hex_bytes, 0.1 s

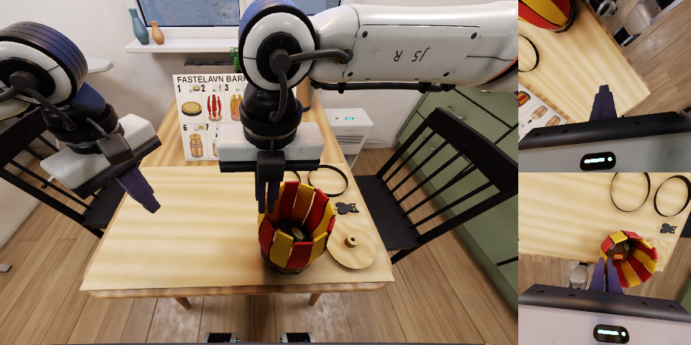R 13 312 194, 0 100 0, 100 0 3, 5. L -215 333 207, 0 100 0, -51 0 -86, 0. Base. Head 0 49. Camera 539, 0 75 66, 100 0 0

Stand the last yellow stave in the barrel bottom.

7FF7F782A800800800FFF800800800800800800FFF800800800800800
